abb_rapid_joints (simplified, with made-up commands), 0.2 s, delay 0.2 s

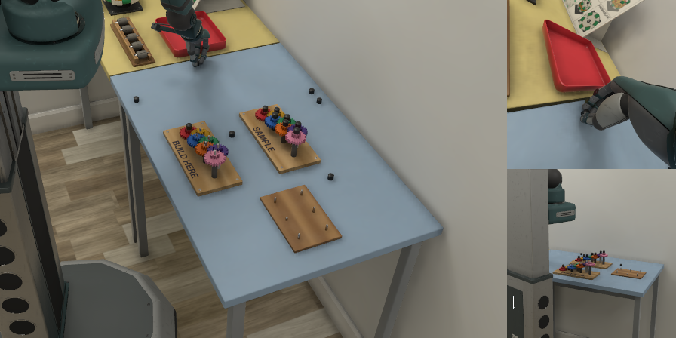R joints -58 84 77 -18 0, 370 524 17, 0 0 -100, 53 85 0, 5, tips 17 37 124, 25 58 126, 6 55 124. Torso joints 825. Base. Camera 280 -1133 1096, 12 73 -67, 99 -12 6
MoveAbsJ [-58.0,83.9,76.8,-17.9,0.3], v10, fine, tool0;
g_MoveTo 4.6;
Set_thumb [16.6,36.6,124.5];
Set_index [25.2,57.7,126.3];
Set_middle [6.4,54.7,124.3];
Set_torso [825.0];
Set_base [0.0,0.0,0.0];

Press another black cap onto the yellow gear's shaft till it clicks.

MoveAbsJ [-57.5,81.5,79.8,-18.4,0.1], v60, fine, tool0;
g_MoveTo 0.0;
Set_thumb [20.5,53.8,118.1];
Set_index [22.0,44.7,121.4];
Set_middle [6.1,49.9,122.1];
